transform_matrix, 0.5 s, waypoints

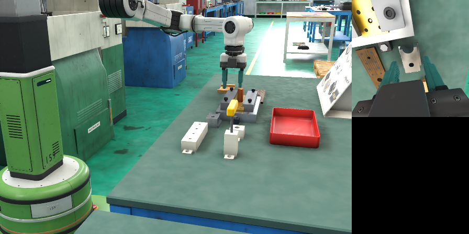R 699 199 55, 0 0 -100, -100 -2 0, 49. Base. Camera 911 -1238 398, -28 91 -31, 96 29 -1
matrix: 0.023 -1.000 -0.002 0.699 -1.000 -0.023 -0.003 0.199 0.002 0.002 -1.000 0.055; gripper: 0.049
base: 0.000 0.000 0.000

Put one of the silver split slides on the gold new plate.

matrix: 0.019 -1.000 -0.001 0.699 -1.000 -0.019 -0.001 0.199 0.001 0.002 -1.000 0.032
